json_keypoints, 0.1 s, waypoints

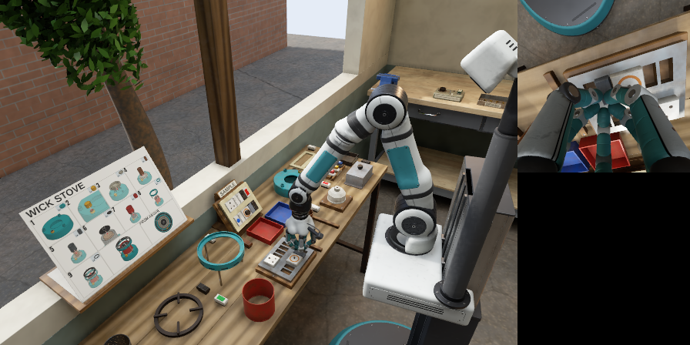R 422 5 78, 0 0 -100, 100 10 0, 13, tips 0 -16 145, 13 -4 145, 8 11 145, -8 11 145, -13 -4 145. Base. Camera 134 960 1056, 35 -76 -54, -92 -39 -5
{"arm": {"points": [422.0, 4.9, 198.0, 405.5, 3.8, 78.0, 438.1, 7.0, 77.9], "thumb": [0.0, -15.6, 145.3], "index": [13.0, -4.5, 144.7], "middle": [8.1, 11.3, 144.7], "ring": [-8.0, 11.1, 144.8], "little": [-12.7, -4.4, 144.9]}, "base": [0.0, 0.0, 0.000]}

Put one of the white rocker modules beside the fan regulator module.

{"arm": {"points": [422.7, -12.8, 228.9, 393.0, -15.3, 109.0, 451.8, -9.3, 108.8], "thumb": [0.0, -28.8, 146.4], "index": [27.3, -8.6, 146.2], "middle": [17.3, 23.5, 146.3], "ring": [-17.2, 23.4, 146.3], "little": [-27.0, -8.5, 146.4]}, "base": [-0.1, 0.3, 0.000]}
